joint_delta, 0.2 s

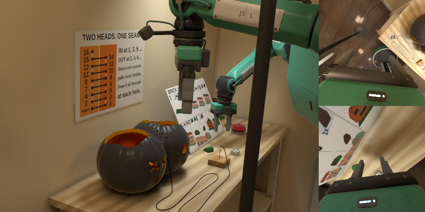R joints 68 96 -103 131 -113 63 -67, 310 -457 844, 0 0 -100, -96 -28 0, 49. L joints 119 63 -106 97 104 -99 33, 566 418 1164, 0 0 -100, 0 -100 0, 110. Torso joints 663. Base. Camera 636 1219 1345, -2 -97 -24, -100 1 5

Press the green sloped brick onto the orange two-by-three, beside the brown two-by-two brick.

R495412511489484520525500 B500500500
